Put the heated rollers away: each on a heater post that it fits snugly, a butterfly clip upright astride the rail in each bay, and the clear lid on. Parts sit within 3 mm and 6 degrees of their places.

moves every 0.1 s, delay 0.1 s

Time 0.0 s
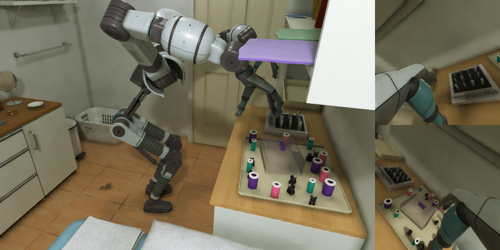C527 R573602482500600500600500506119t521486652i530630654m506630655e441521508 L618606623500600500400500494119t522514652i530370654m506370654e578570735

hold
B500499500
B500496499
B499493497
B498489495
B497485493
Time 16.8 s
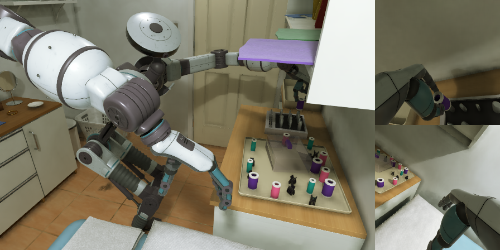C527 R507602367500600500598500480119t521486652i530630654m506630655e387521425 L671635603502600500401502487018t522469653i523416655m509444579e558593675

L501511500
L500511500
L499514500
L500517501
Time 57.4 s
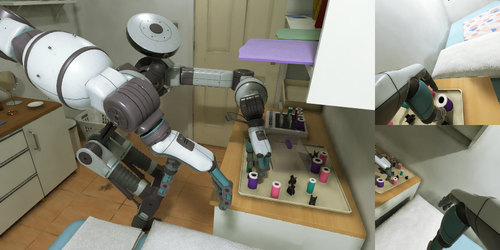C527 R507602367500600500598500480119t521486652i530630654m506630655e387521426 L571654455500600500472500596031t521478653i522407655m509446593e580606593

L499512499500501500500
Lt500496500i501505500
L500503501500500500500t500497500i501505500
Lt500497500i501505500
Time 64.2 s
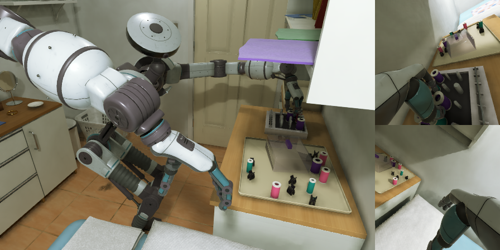C527 R507602367500600500598500480119t521486652i530630654m506630655e387521425 L657651594501600500469500595028t521475653i522410655m509445583e557609676

L500490497i500501500m500500506
L500479493500499500500
L500472478500496500500
L500473460500494500500e512486485
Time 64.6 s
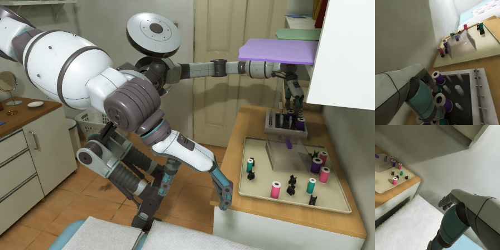C527 R507602367500600500598500480119t521486652i530630654m506630655e387521425 L657647593501600500469500595026t521475653i522410655m509446592e557608676

L501480446500493500500e516488478
L502487442500492500500e518490474
L502494441500492500500e518495471
L502496442500492500500e517494470
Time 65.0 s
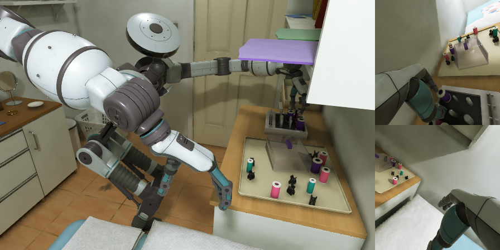C527 R507602367500600500598500480119t521486652i530630654m506630655e387521426 L657638574500600500460500592026t521475653i522410655m509446592e563604668

L501498441500492499500e517496468
L501499440500492499500e517495466
L501501440500492499500e517496463
L502500440499492500500e516494461
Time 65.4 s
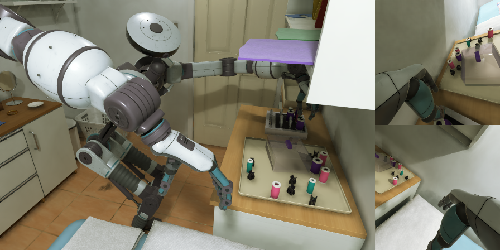C527 R507602367500600500598500480119t521486652i530630654m506630655e387521426 L658637550500600500450500586026t521475653i522410655m509446592e570601654

L502500441499492500500e514493461
L502501441500492499500e514493457
L502502441500492499500e512494456
L501503440500492499500
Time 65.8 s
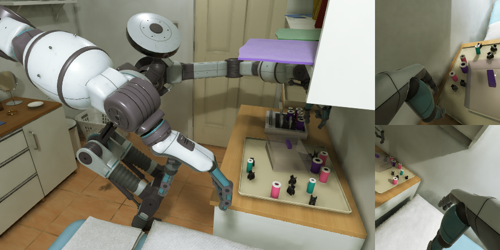C527 R507602367500600500598500480119t521486652i530630654m506630655e387521426 L658638526499600500440500580026t521475653i522410655m509446592e577599637

L501505441500492499500
L501509443500492499500
L502516455500493499500e504502461
L501522469500495499500e502505474
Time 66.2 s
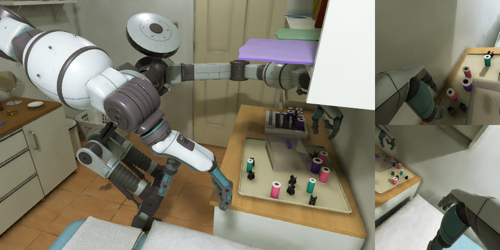C527 R507602367500600500598500480119t521486652i530630654m506630655e387521426 L659640500499600500431499572026t521474653i522410655m509446592e581598613

L501522485e501508487
L501520495e500510496
L501511500e500505501
hold
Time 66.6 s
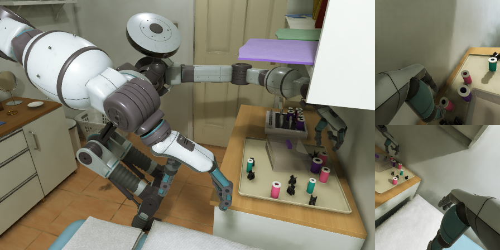C527 R507602367500600500598500480119t521486652i530630654m506630655e387521426 L659647494500600501429500570026t521474653i522410655m509446592e581600609

hold
hold
hold
hold
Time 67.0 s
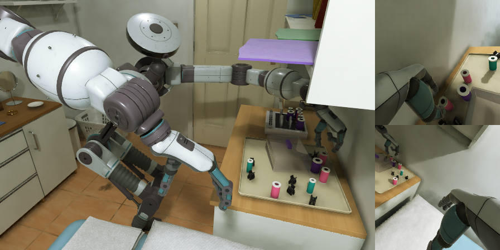C527 R507602367500600500598500480119t521486652i530630654m506630655e387521426 L659649494500600500429500570026t521474653i522410655m509446592e581600610

L500511500500499500500
L499521500t500499500i500503500
L499524500t500495500i501506500
L500517500499500500500i501506500
